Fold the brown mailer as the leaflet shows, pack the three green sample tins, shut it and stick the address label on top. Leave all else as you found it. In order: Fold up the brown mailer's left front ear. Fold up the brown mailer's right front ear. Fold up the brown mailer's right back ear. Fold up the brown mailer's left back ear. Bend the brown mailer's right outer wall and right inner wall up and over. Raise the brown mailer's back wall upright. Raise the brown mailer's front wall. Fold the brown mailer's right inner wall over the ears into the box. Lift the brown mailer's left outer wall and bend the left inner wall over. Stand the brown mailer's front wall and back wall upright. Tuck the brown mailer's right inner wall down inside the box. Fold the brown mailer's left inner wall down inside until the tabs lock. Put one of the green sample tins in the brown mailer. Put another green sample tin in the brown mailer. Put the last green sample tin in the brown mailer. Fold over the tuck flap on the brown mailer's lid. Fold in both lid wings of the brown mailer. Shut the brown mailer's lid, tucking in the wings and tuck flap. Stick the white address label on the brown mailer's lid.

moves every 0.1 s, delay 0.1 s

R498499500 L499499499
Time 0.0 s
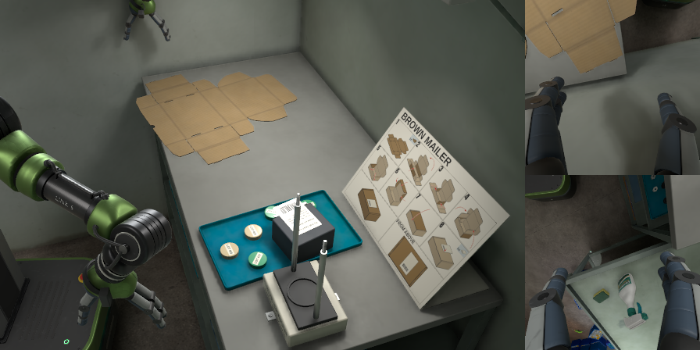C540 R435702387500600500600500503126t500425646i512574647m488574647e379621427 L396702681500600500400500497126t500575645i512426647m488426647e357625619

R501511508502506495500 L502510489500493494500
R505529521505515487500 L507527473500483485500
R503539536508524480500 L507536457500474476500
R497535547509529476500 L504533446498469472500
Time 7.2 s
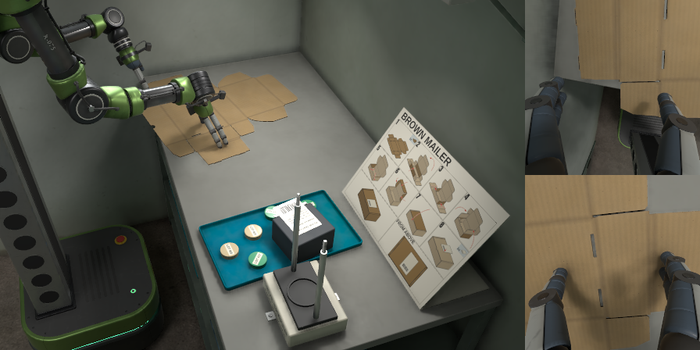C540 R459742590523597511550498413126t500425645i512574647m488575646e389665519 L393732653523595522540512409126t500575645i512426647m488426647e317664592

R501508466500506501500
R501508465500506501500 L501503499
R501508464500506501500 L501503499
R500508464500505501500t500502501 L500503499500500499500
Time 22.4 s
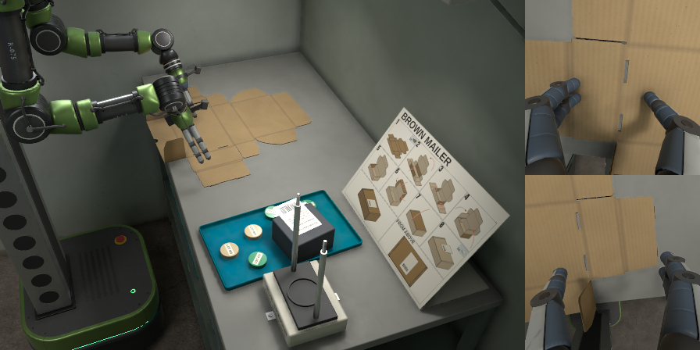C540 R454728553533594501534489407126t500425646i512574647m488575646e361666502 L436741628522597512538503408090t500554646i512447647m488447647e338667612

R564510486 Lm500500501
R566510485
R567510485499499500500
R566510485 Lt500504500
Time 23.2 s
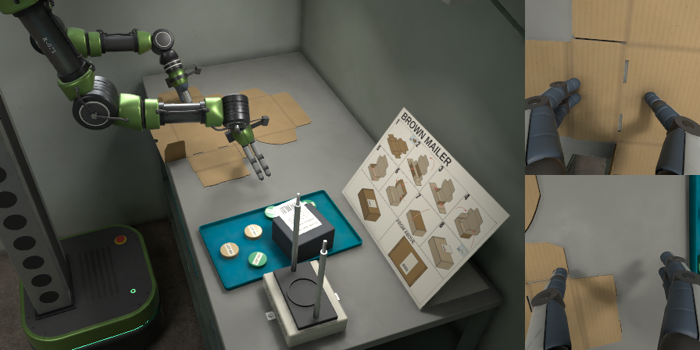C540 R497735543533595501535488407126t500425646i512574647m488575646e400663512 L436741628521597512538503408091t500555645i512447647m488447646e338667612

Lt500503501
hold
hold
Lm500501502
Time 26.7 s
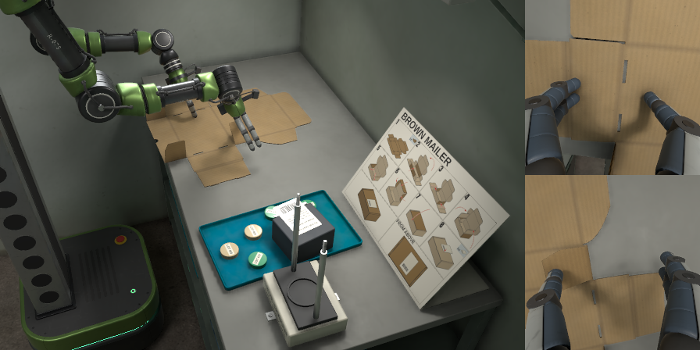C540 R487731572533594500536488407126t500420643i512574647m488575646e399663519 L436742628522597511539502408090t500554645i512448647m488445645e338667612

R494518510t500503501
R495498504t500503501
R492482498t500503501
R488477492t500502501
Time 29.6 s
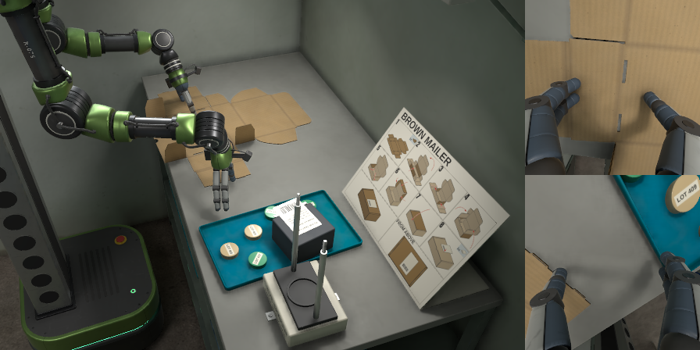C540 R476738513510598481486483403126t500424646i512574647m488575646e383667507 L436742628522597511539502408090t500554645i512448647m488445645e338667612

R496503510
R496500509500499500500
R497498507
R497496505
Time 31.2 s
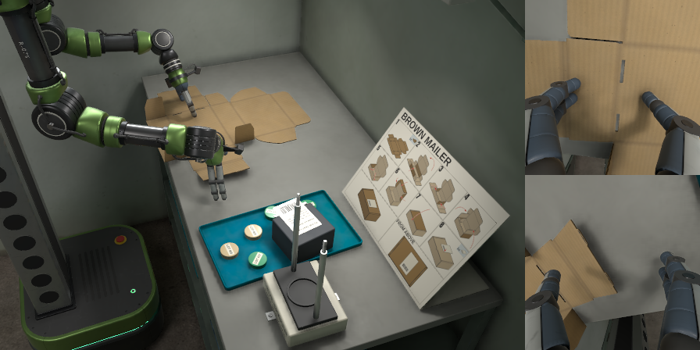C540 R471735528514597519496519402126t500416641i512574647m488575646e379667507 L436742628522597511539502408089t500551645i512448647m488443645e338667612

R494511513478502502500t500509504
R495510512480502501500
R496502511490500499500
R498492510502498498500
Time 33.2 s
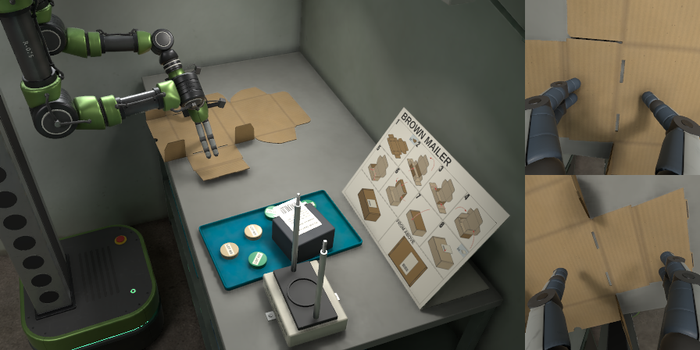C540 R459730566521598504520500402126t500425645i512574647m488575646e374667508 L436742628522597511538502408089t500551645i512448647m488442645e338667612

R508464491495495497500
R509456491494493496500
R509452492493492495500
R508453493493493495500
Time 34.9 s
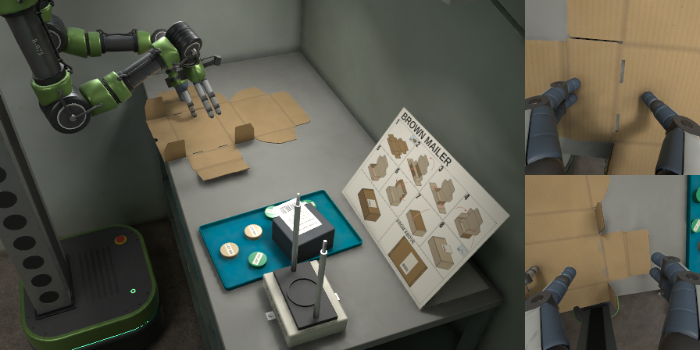C540 R460703573531595491534480408104t500439646i512560647m488560647e380667512 L436742628522597511538502408089t500551645i512448647m488442645e338667612

R492517545502499502500t500511500i500489500m500488500
R497524539504499502500t500511500i500489500m500488500
R503535531507498503500t500511500i500489500m500488500
R509544525509497504500t500511500i500489500m500488500
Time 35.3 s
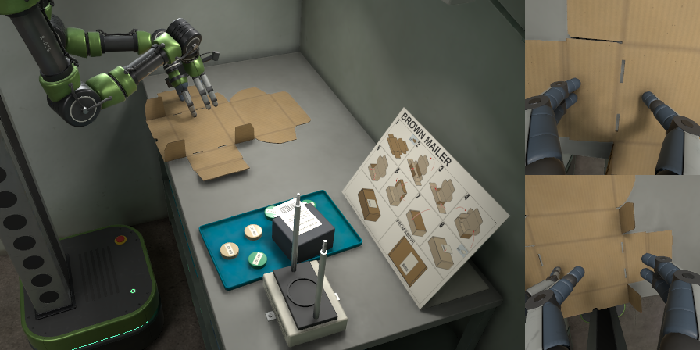C540 R457709588530595493535482408077t500452646i512547647m488546647e384666517 L436742628522597511538502408089t500551645i512448647m488442645e338667612

R514553521511497506500t500512500i500489500m500489500
R517555517511497506500t500504500i500497500m500497500 L498510499
R513548511508498504500t500514497i500489498m500489498 L499506500
R507538505t500503499i500498499m500498499 L500502500
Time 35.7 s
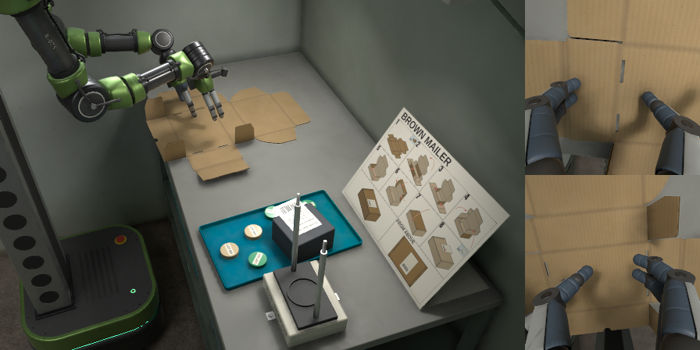C540 R462726596523597505539495408056t500463646i512537647m488536647e389665521 L436742628522597511538502408089t500551645i512448647m488443645e338667612

R502530501t500513497i500490498m500490498 L501499500
R499528499t500497501i500500501m500502501 L501497500
R497529498i500501501 L500492500
R495530498 L500488499
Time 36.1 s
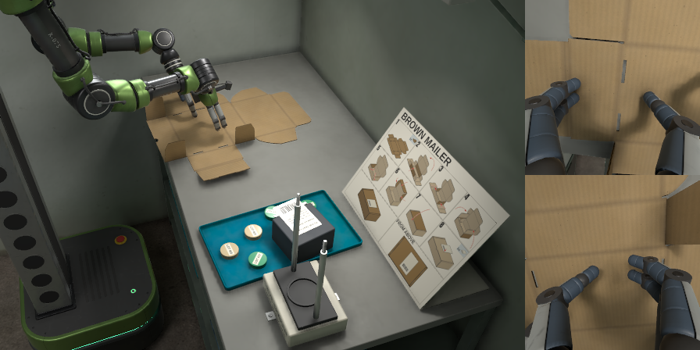C540 R463738597523597507539498408042t500471644i512531646m488530646e392664522 L437741629521597511538502408090t500553645i512448647m488446646e338667612

R495522498 L499489499i500499500
hold
hold
Rt500498501m500500502
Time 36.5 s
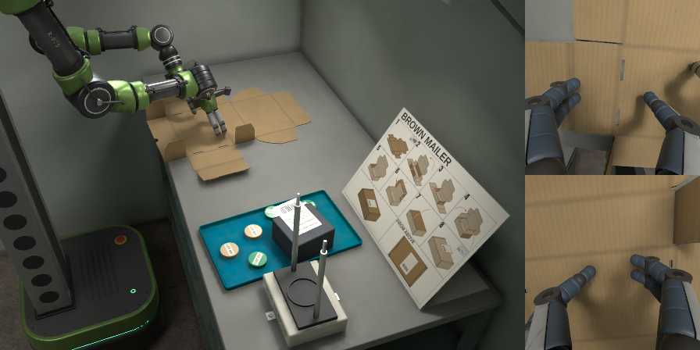C540 R462742597524597507539497408048t500467645i512533647m488533645e393664523 L436738628521597511538502408090t500554645i512447647m488447647e337667611

hold
Rt500497501m500500503
hold
Rt500496501m500499503
Rm500500503 L500500501
hold
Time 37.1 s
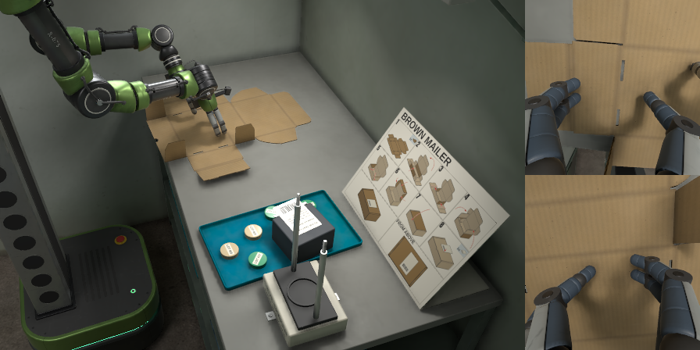C540 R462741597524597507539497408049t500467645i512533647m488533645e393664523 L436738628521597511538502408090t500554645i512447647m488447647e338667611

Rm500500504
Rt500496502
Rt500495502
hold
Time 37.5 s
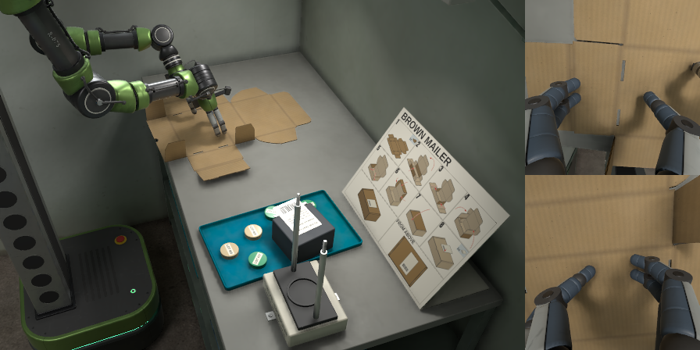C540 R462741597524597507539497408049t500467646i512533647m488533646e393664523 L436738629521597511538502408090t500554645i512447647m488447647e338667611

Rt500495501m500501503
L500500513501500500500t500509500i500491500m500492500
L500499536502499500500t500516500i500483500m500484500
Rt500494500 L503497555503498499500t500517501i500485501m500484501
L507496564504498499500i500488500m500489501
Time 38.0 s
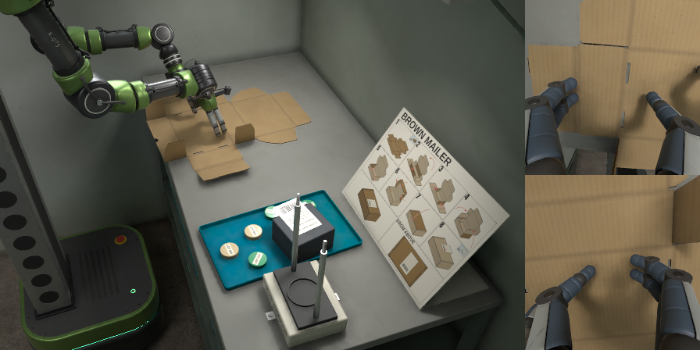C540 R462741597524597507539497408049t500467646i512533647m488532647e393664523 L436738633522597512539503408104t500561646i512440647m488440647e339667612

Rm500502502 L512496565505498499500t500508499i500493499m500493499
L514496564506498500500t500504499m500496499
Rm500502502 L515495563506498500500
L515495563506498499500
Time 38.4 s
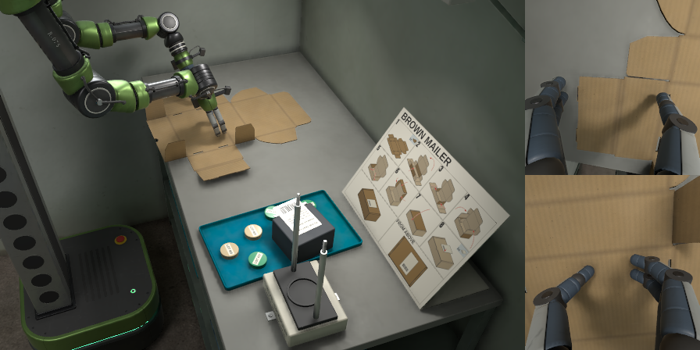C540 R462741597524597506539496408051t500465646i512533647m488533647e393664524 L439737655523596517541507409126t500574646i512427647m488427647e347666618

L512495551505498499500
Rm500502503 L507497531
Rt500496501 L503499513
hold
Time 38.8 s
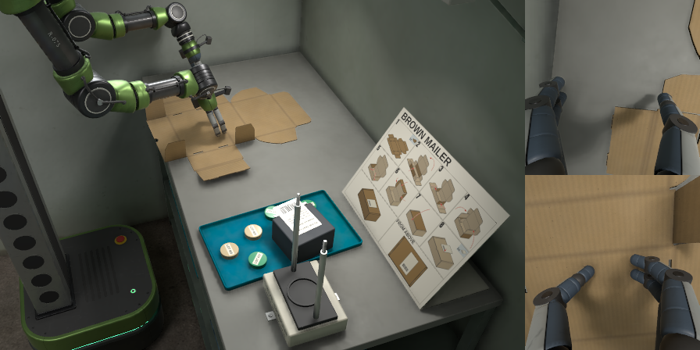C540 R462741597524597506539496408050t500465645i512533647m488533646e393664523 L444735673523595523543511410126t500575645i512426646m488426646e355663626

Rt500497501
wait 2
Rt500497500
hold
Rm500502502 L501500499
hold
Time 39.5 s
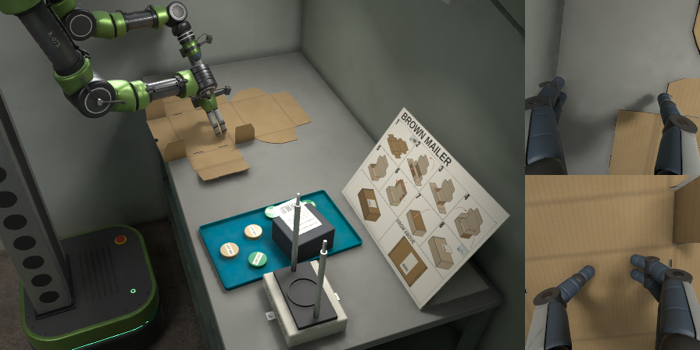C540 R462741597524597506539496408050t500465645i512533647m488533646e393664524 L444735674523594524543512410126t500575645i512426646m488426646e355663627

hold
hold
Rt500497501m500502503 L500512499
L500522498
L501521495
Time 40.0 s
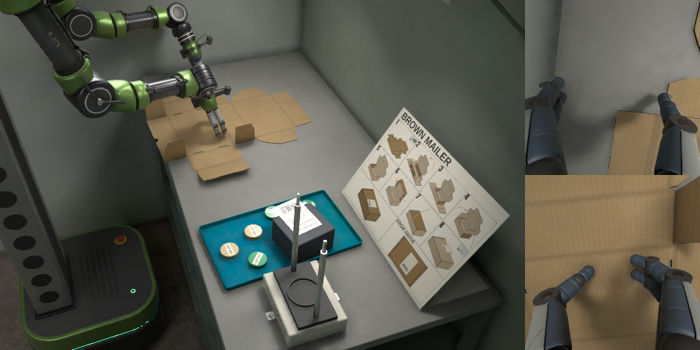C540 R462741597524597506539496408050t500466645i512533647m488533646e393664524 L444737674523594524543512410126t500575645i512426646m488426646e356663627

L503511492
L504503491
L504500491
L503499494
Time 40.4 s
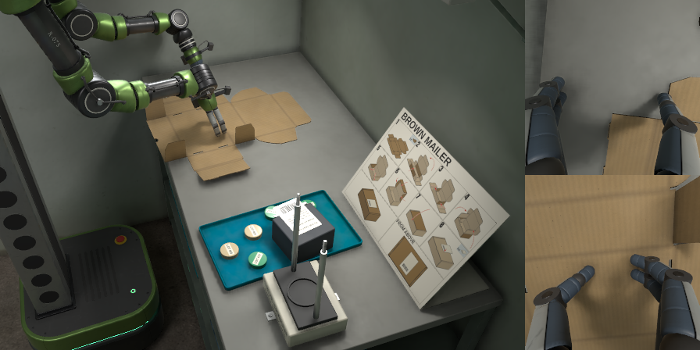C540 R462741597524597506539496408050t500466645i512533647m488533646e393664524 L445741671523594524543512410126t500574646i512426646m488426646e357663627

L502497496t500503499
Rt500497501 L502491496
L502483495t500506498
L503477493t500507497
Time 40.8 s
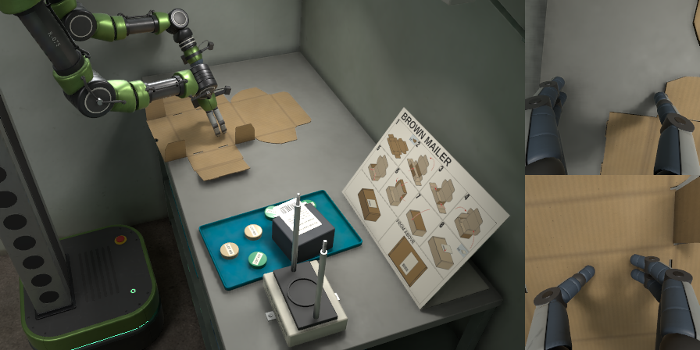C540 R462741597524597506539496408050t500466645i512533647m488534646e393664524 L445739670523594524543512410126t500570647i512426646m488426646e356663626

Rm500501503 L505475490t500509496
L508474483t500510496
L511474476t500512495
L514479468t500513495
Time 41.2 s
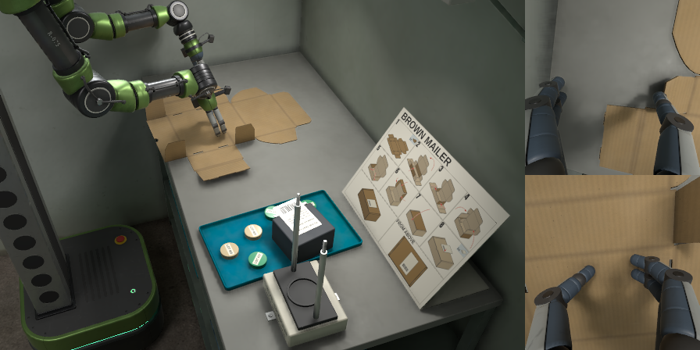C540 R462741597524597506539496408050t500466646i512533647m488534647e393664524 L446730667523594524543512411125t500568648i512426646m488426646e355664624

L517486462t500514494
Rm500500502 L518493460t500507496
L518501459t500503498
Rt500497500 L517510461t500501499
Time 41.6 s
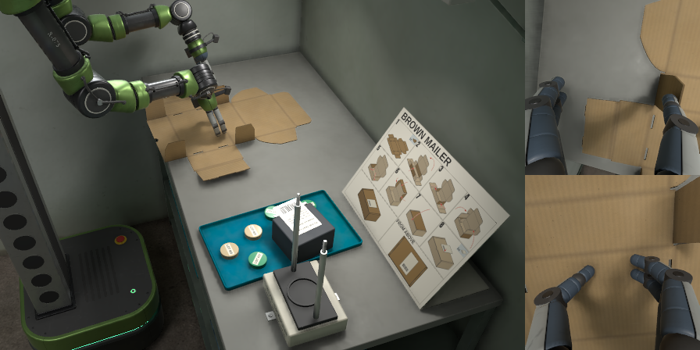C540 R462741597524597506539496408050t500465646i512533647m488533647e393664523 L452726655523594524543512411126t500581643i512426646m488426646e354664621

L516518464t500499500
L513525470t500498501
R497512497 L510528477t500498502
R499508498 L506522486t500497502
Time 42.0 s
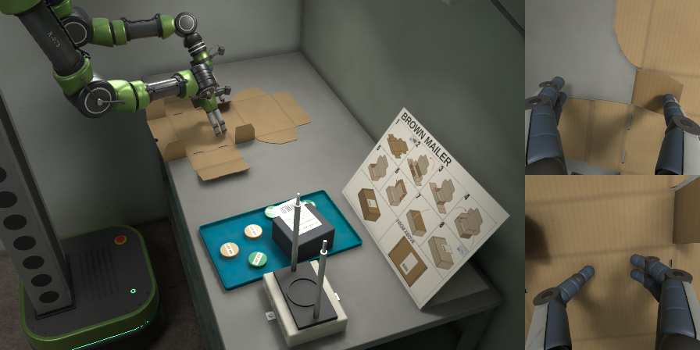C540 R462741597524597506539496408051t500465645i512533647m488533646e393664523 L457732643523594524543512411126t500580643i512426646m488426646e356664618

R500503499 L503514493t500497502
R500501499t500498501 L502509497t500497501
R500498499 L501507499t500497501
R500494499t500502500 L500506499t500497501
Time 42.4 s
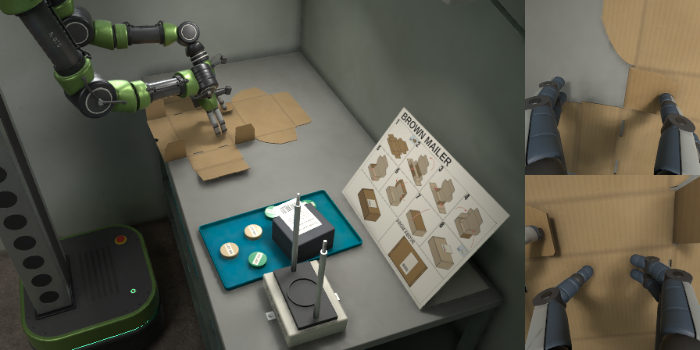C540 R463741597523597506539497408053t500463646i512533647m488533647e393664524 L459737640523594524543512410126t500577645i512426646m488426646e358664618

R500490499m500502501 L499505499
R500490499m500501500 Lt500498501
Rm500499499
Rm500499498 Lt500498501
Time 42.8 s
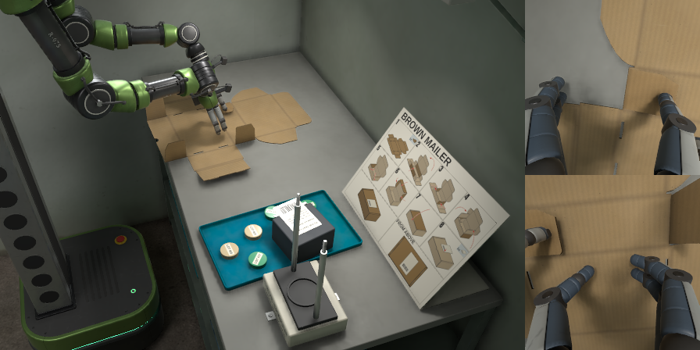C540 R463738597523597507539498408051t500465646i512533647m488534649e392664523 L459738640524594523543511410126t500576645i512426646m488426646e358664618

Rt500501500
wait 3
R499499499
hold
R499499499
hold
hold
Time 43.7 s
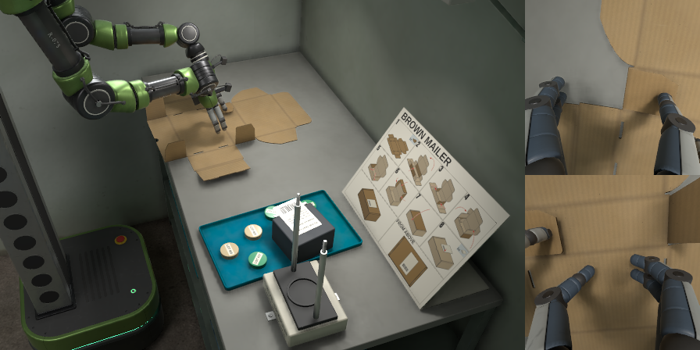C540 R463738597523597508539498408050t500466646i512533647m488533647e392664522 L459738640524595522543510410126t500575646i512426646m488426646e358664618

R496494478t500492500i500508500m500508500 L500493492t500491500i500509500m500509500
R494488456t500484500i500517500m500516500 L500483486t500488500i500512500m500513500
R498486437t500476500i500524500m500524500 L497477483t500489500i500512500m500512500
R505487430t500474500i500527500m500527500 L491477484t500490500i500511500m500511500
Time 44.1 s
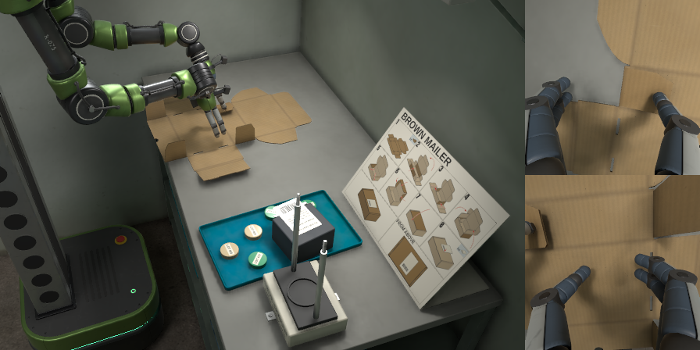C540 R462736588523597508539498408070t500456646i512543647m488543647e388666519 L459735638523595523543511410113t500566646i512436647m488436647e357664617

R514490428t500473499i500524500m500524500 L481482488t500490500i500505500m500505500
R520493428i500515500 L475487492t500497499i500505500m500505500
R524494429i500510499m500511499 L472493494499500500500t500497499i500504500m500504500
R525494429 L473498494497500501500t500499500i500502500m500502500
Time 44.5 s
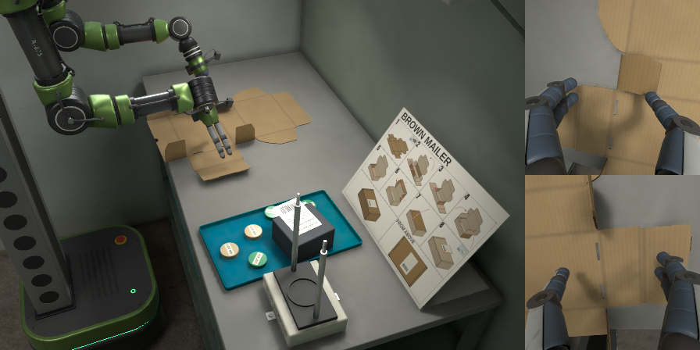C540 R467732564523597508540499408126t500426646i512570647m488570647e382667511 L453729634523594524543512410096t500557646i512444647m488444647e351666614

R525494428 L473506492496501501500t500488501i500509501m500509501
R525493428499501500500 L473512490494502501500t500478500i500516500m500516500
R524494427498503501500i500501500 L474516489494502501500t500500499i500501500m500501500
R521495429497508501500 L477516490494502501500t500507499
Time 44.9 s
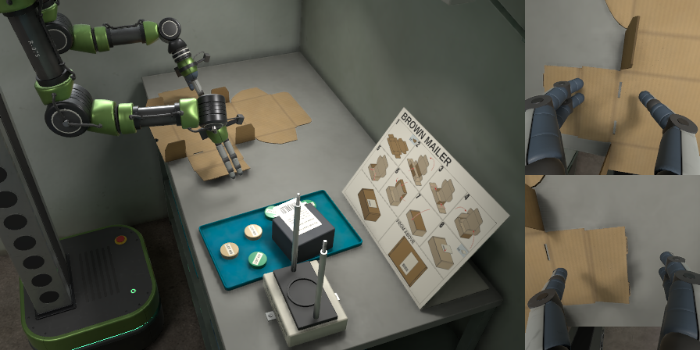C540 R475730539523597508539499408126t500425645i512573647m488574646e383667509 L444732631522596518542507409071t500543646i512455647m488455647e342667613

R513498437493518503500 L481517492495501501500
R502501449490529505500 L486519494496501501500
R494503464487538506500 L489526496
R489503476487539506500 L492531497
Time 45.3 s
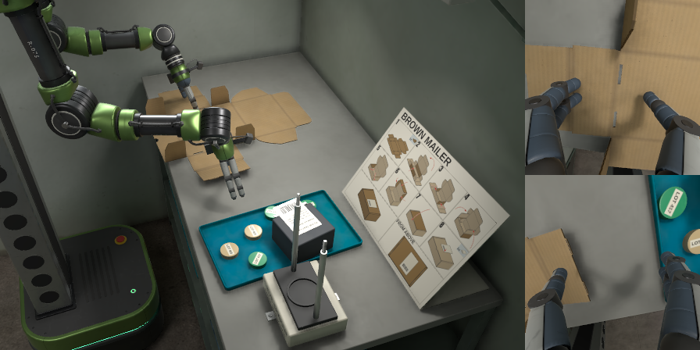C540 R479730518519598496517493402126t500425645i512574647m488574646e386667507 L438738628521597512540503408089t500554645i512448647m488448647e338667611

R491502488491529504500 L494525498m500499500
R495501495495515502500 L496516499
hold
hold
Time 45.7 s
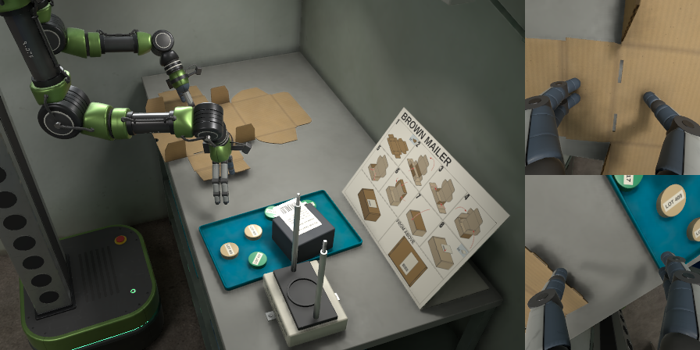C540 R476731513511598482487483402126t500425645i512574647m488574646e382667507 L437742627522597513540503408089t500553645i512448647m488446646e338667612

hold
Lt500502501
R500499501 Lm500502502
R500500501
R500508503 Lt500503501
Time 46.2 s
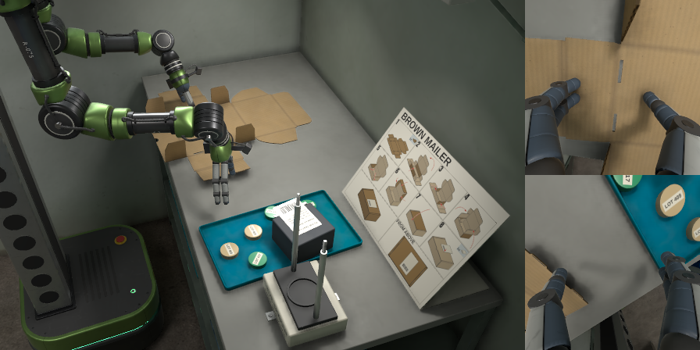C540 R476731513510598481487483402126t500425645i512574647m488574646e382667507 L437742627522597512540502408089t500553645i512448647m488446645e338667612

R500516505 Lm500502503
R500521506499500500500
R500521507 Lm500502503
R498514511
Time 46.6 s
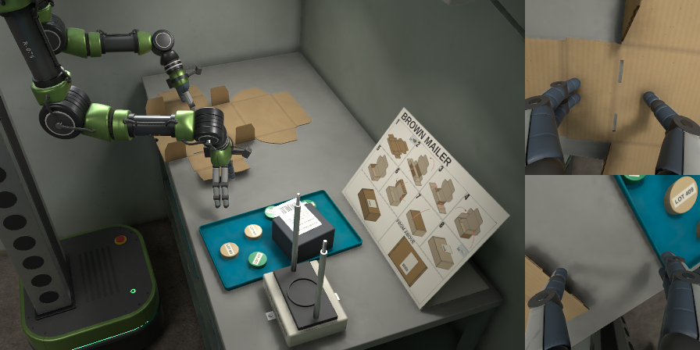C540 R476736514510598481487482402126t500425645i512574647m488574646e382667507 L437741627522597512540503408089t500553646i512448647m488447646e338667612

R495506515501500500500 Lt500503501
R495497515507498499500 L496517500499500501500m500502502
R495492514515496498500
R493494517524493497500t500495498 Lt500504500
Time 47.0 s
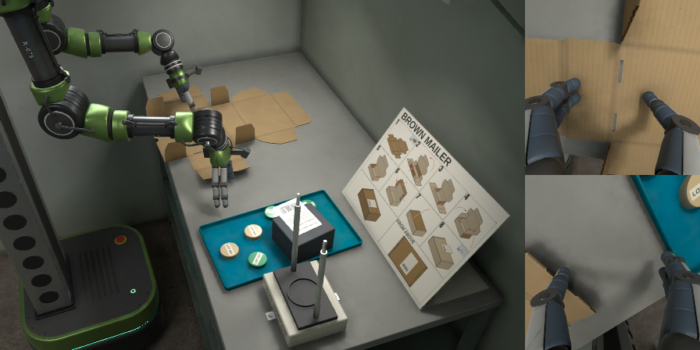C540 R475737518512598485487486402126t500430647i512574647m488574646e382667507 L437741627522597512540503408089t500553646i512448647m488446647e338667612

R492498522529492497500t500493497 Lt500505500m500503502
R493499523526493497500t500493497
R493500523518495499500
R493502521502498500500t500496498 Lt500505500
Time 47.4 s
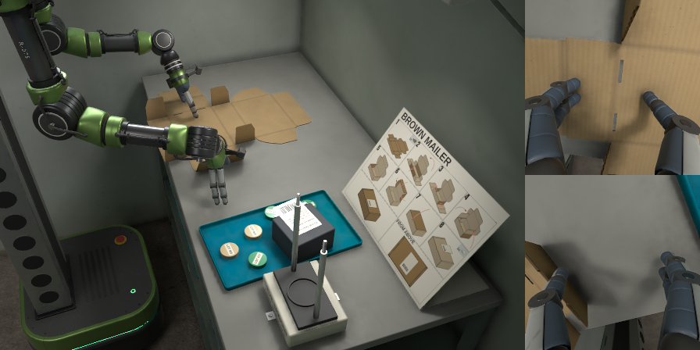C540 R472736525515598516494517402126t500425645i512574647m488574646e379667507 L437741627522597512540503408089t500553646i512448647m488447647e339667612

R493503520487500501500t500497499 Lt500505499
R493506519477502502500
R494507517476502501500t500499500 Lt500505499
R496500514486500500500 Lm500502501
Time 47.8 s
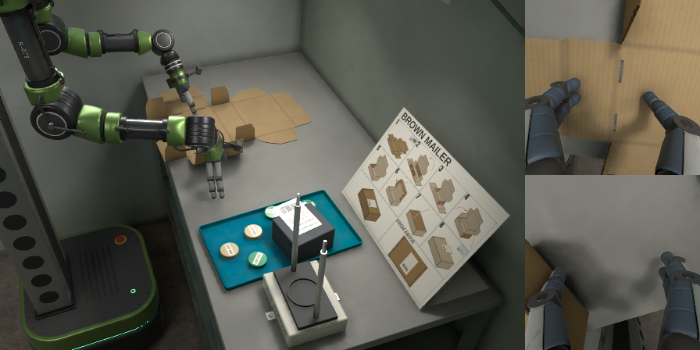C540 R470738531513599503494503400126t500423645i512574647m488574646e377667507 L437741627521597513540503408090t500554645i512448647m488447647e339667612

R498491512499497498500
R498484513511495498500t500501500 Lt500505500
R497482517517493498500
R496481523517491498500
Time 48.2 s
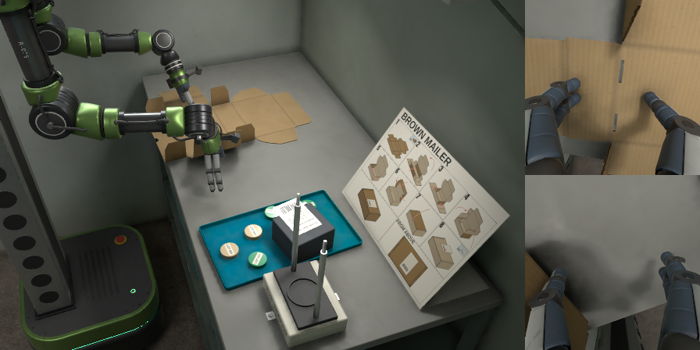C540 R468735535515599503497503400126t500424645i512574647m488574646e376667507 L437741628521597513540503408090t500554645i512448647m488447646e339667612

R495481528515490498500t500499500
R492484534510490498500 Lm500502502
R491487538505491498500
R489492540500492498500
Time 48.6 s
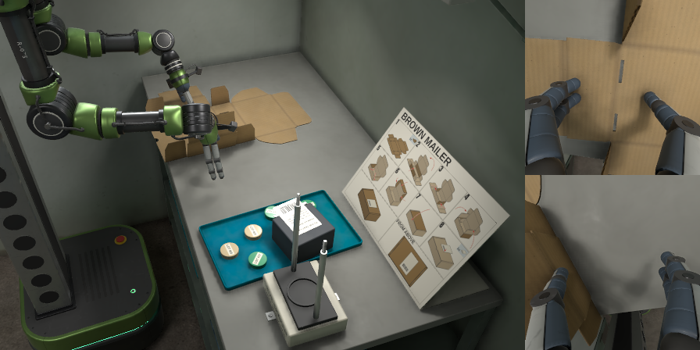C540 R466729545516597520508518402126t500426646i512574647m488574646e374667507 L437741628522597513540503408090t500554645i512448647m488447646e339667612

R488496541495493497500t500497499
R487501540491494497500t500497498
R487505538489496497500
R489508533489497497500
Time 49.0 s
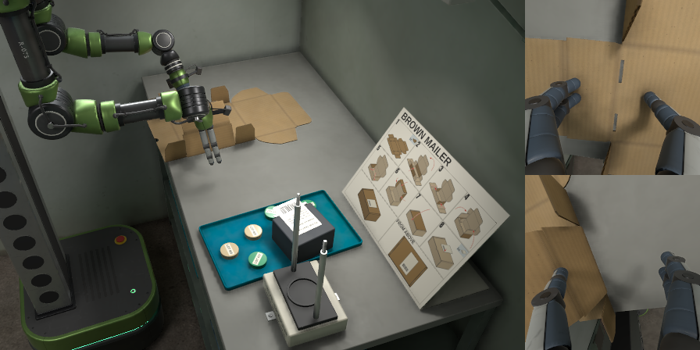C540 R462728558518597514516511402126t500426646i512574647m488574646e374667507 L437741628522597513540503408090t500554645i512448647m488447646e339667612

R491510527490497497500t500496498 Lt500505501
R495508517493498497500
R499503508
R503491500497498499500t500499500 Lm500501503
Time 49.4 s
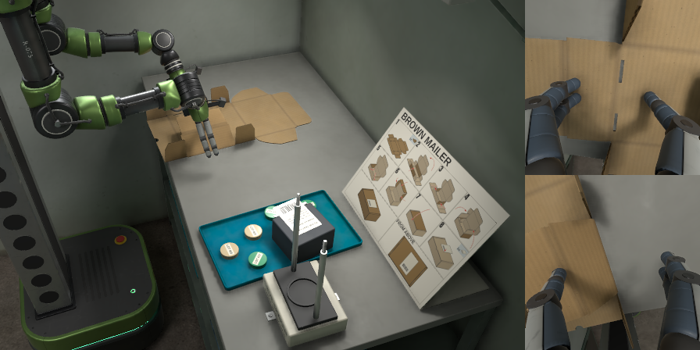C540 R459730566521598504519500402126t500424645i512574647m488574646e375667508 L437741628522597512540503408090t500554646i512448647m488447646e339667612

R506478495496496498500
R509465492494495497500
R510457492493494496500 Lt500504500m500501502
R510453492493493495500t500501500 Lt500498500i500503500m500503500
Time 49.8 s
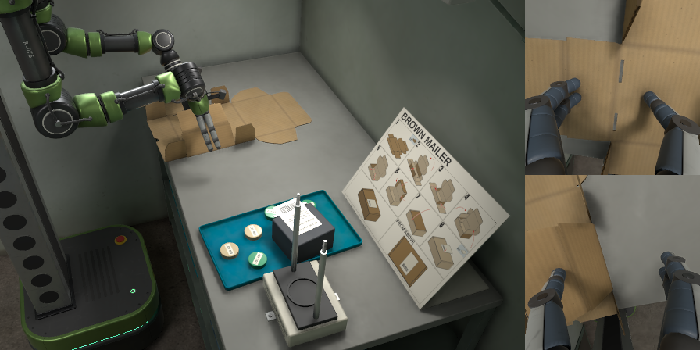C540 R461722564524597501524495403126t500423645i512574647m488574646e375667508 L437741628521597513540503408090t500554646i512448647m488447647e339667612

R509454493493492495500t500501501 Lt500493500i500506500m500506500
R506467496t500501501 L496517499t500490500i500508500m500509500
Lt500491500i500504500m500507501
Rt500501500 Lt500494500i500499500m500506501
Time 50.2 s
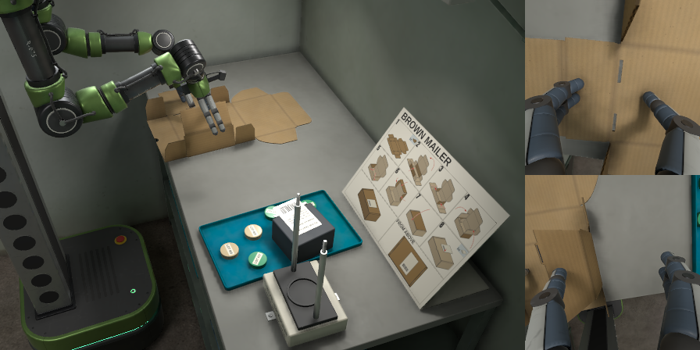C540 R463708562529596497530487406126t500424646i512574647m488574646e377667509 L437742627522597512540502408086t500552645i512453647m488446645e339667612

R501499501499500500500 Lt500497501i500497500m500506502
R501500501 Lt500498501i500496500m500505502
Lt500499501i500497500m500504502
R499496507498499500500t500508500i500491500m500491500 Lt500500501i500497500
